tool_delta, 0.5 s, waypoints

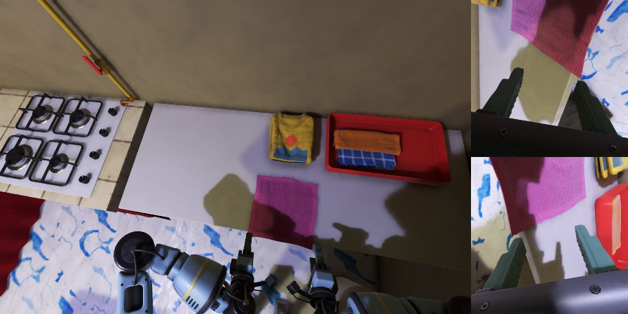R 177 802 -50, 10 64 76, 9 -77 63, 60. L -41 805 -15, 11 65 75, -10 76 -64, 60. Base. Camera 898, -10 93 35, 99 11 0

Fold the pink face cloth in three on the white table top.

R502440550466500501500 L500558551535501500500 B500500500
